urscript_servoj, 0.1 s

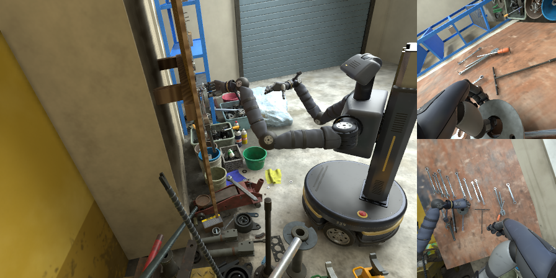R joints 40 17 4 107 -95 76 -153, 533 -108 744, -12 93 -34, 87 27 42, 96, tips 15 -12 123, 21 106 124, 4 106 125, -13 107 122, -28 104 102. L joints 84 29 -34 77 23 -71 -61, 755 332 885, 70 69 -20, -69 72 9, 25, tips 16 -24 124, 21 -64 125, 4 -63 126, -12 -55 121, -28 -59 110. Torso joints 235. Camera -39 1272 1370, 56 -64 -53, -80 -58 -14
servoj([0.6941, 0.3008, 0.0615, 1.8617, -1.6497, 1.3253, -2.6639]) # right
rq_move(0) # right
set_thumb([0.015, -0.012, 0.123]) # right
set_index([0.021, 0.106, 0.124]) # right
set_middle([0.004, 0.106, 0.125]) # right
set_ring([-0.013, 0.107, 0.122]) # right
set_little([-0.028, 0.104, 0.102]) # right
servoj([1.4649, 0.5019, -0.5898, 1.3358, 0.4015, -1.2363, -1.0595]) # left
rq_move(189) # left
set_thumb([0.016, -0.024, 0.124]) # left
set_index([0.021, -0.064, 0.125]) # left
set_middle([0.004, -0.063, 0.126]) # left
set_ring([-0.012, -0.055, 0.121]) # left
set_little([-0.028, -0.059, 0.110]) # left
set_torso([0.235])

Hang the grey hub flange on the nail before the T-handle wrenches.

servoj([0.6928, 0.3013, 0.0633, 1.8641, -1.6484, 1.3255, -2.6636]) # right
servoj([1.4577, 0.5061, -0.5910, 1.3422, 0.4009, -1.2368, -1.0627]) # left
rq_move(230) # left
set_thumb([0.006, -0.049, 0.115]) # left
set_index([0.020, -0.052, 0.121]) # left
set_middle([0.005, -0.052, 0.122]) # left
set_ring([-0.012, -0.053, 0.120]) # left
